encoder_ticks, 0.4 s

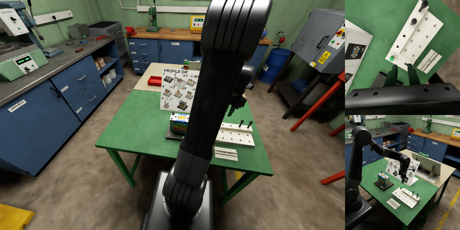R joints 16 28 89 0 63 36, 481 -188 1042, -1 0 -100, -79 -62 0, 24. Torso joints 493. Base. Camera -88 14 1538, 70 13 -70, 18 -98 0
2229,2371,3060,2049,2766,2458,24,493,0,0,2048

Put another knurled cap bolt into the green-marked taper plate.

2304,2443,2973,2042,2780,1965,24,493,0,0,2048
